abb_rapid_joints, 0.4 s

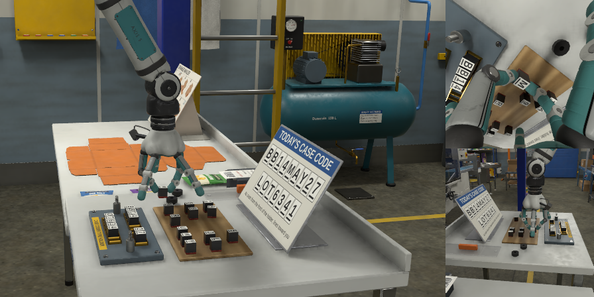R joints -6 53 96 0 30 28, 608 55 63, 1 0 -100, 92 -39 1, 86, tips 0 -18 146, 111 -36 130, 9 15 147, -69 95 129, -111 -36 130. Torso joints 863. Base. Camera 178 -1453 563, 35 90 -25, 93 -35 2
MoveAbsJ [-5.6,53.0,96.1,0.2,30.4,28.4], vmax, fine, tool0;
g_MoveTo 85.6;
Set_thumb [0.0,-17.9,145.9];
Set_index [110.9,-36.0,129.7];
Set_middle [8.6,14.6,147.2];
Set_ring [-69.2,95.2,129.4];
Set_little [-110.9,-36.0,129.7];
Set_torso [863.0];
Set_base [0.0,0.0,0.0];

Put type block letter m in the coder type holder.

MoveAbsJ [2.8,46.4,109.7,0.3,24.1,19.5], vmax, fine, tool0;
g_MoveTo 71.2;
Set_thumb [0.0,-12.8,143.4];
Set_index [112.3,-37.0,129.1];
Set_middle [5.0,6.1,144.0];
Set_ring [-69.1,94.8,129.3];
Set_little [-112.3,-37.0,129.1];
